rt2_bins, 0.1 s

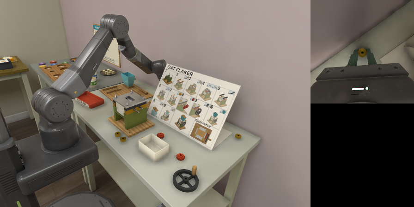R 750 8 878, 33 -18 -93, -50 -87 0, 27. Base. Camera -84 -776 1431, 59 66 -47, 76 -65 2

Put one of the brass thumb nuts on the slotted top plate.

0 128 128 133 128 128 128 255 128 128 128
